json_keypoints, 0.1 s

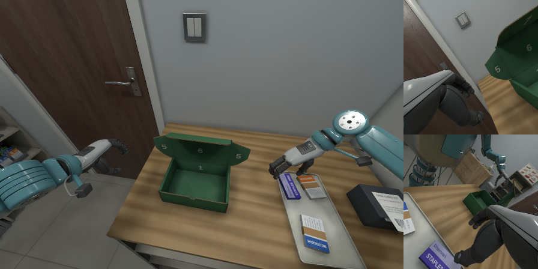R 448 -305 103, 0 0 -100, -5 100 0, 69, tips 15 4 124, 21 88 125, 4 89 125. L 488 248 153, 33 -24 -91, -92 13 -37, 46, tips 15 -17 124, 21 -77 126, 4 -78 125. Base. Head -2 42. Camera 167 -3 550, 74 -3 -67, -4 -100 0
{"right": {"points": [448.3, -305.1, 223.4, 450.9, -349.0, 103.2, 446.0, -260.1, 103.6], "thumb": [15.0, 4.5, 124.3], "index": [20.8, 88.5, 125.3], "middle": [4.3, 88.5, 125.1]}, "left": {"points": [448.1, 276.5, 262.0, 457.7, 252.3, 140.3, 518.6, 243.7, 164.8], "thumb": [15.3, -16.6, 123.9], "index": [21.1, -77.3, 125.6], "middle": [3.9, -78.1, 125.2]}, "base": [0.0, 0.0, 0.000], "head": [-0.039, 0.737]}

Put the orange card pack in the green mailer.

{"right": {"points": [458.6, -352.8, 221.4, 461.3, -397.1, 101.4, 456.3, -308.3, 101.4], "thumb": [15.3, 4.2, 124.3], "index": [20.7, 88.6, 125.3], "middle": [4.4, 89.4, 125.0]}, "left": {"points": [448.3, 276.6, 261.9, 457.9, 252.4, 140.2, 518.6, 243.8, 164.7], "thumb": [15.4, -16.7, 123.9], "index": [21.0, -77.9, 125.2], "middle": [4.6, -78.3, 125.2]}, "base": [-0.2, 0.2, 0.000]}
